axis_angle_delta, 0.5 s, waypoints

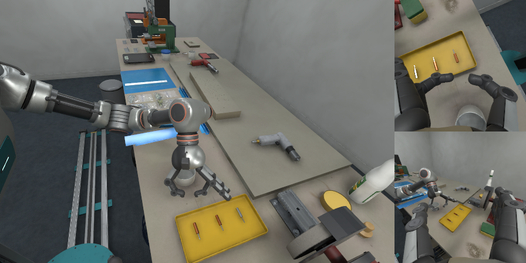R 403 -306 1191, 81 58 -7, 58 -81 12, 126, tips 0 -75 145, 23 74 147, 0 74 147, -23 74 147. L 529 -79 979, -11 -59 -80, -90 40 -17, 25, tips 0 24 128, 23 -102 130, 0 -19 129, -23 -102 130. Camera 417 -327 1459, 31 68 -66, 93 -35 8

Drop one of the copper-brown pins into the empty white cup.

right position: 0.0 0.0 0.0; rotation: 0.11 -0.57 0.81 0.1
left position: 0.3 -4.1 -4.8; rotation: 0.82 0.17 -0.54 1.6; gripper: 2.6; thumb: 0.0 -0.1 -0.1; index: 0.0 0.1 0.0; middle: 0.0 -0.2 0.1; ring: 0.0 0.1 0.0
